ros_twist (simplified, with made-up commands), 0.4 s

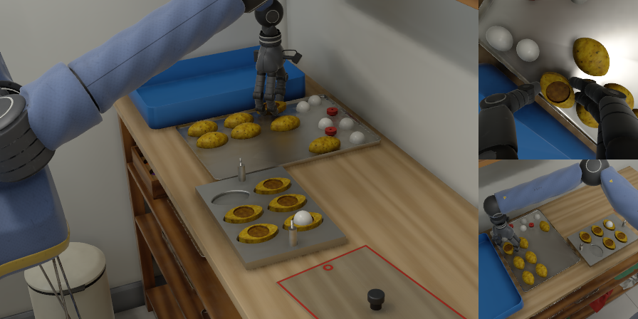R 861 144 40, 1 0 -100, -81 -59 -1, 55, tips 0 -42 177, 15 29 178, -15 42 178. Base. Camera -161 -1623 958, 40 79 -47, 87 -48 -6

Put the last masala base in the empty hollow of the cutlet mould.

twist: {linear: {x: -0.067, y: -0.070, z: 0.108}, angular: {x: 0.00, y: 0.00, z: 0.00}}
gripper: {position: 0.040}
thumb: {thumb_x: 0.000, thumb_y: 0.000, thumb_z: 0.000}
index: {index_x: 0.000, index_y: 0.000, index_z: 0.000}
middle: {middle_x: 0.000, middle_y: 0.000, middle_z: 0.000}
cmd_vel: {linear: {x: 0.000, y: 0.000}, angular: {z: 0.000}}
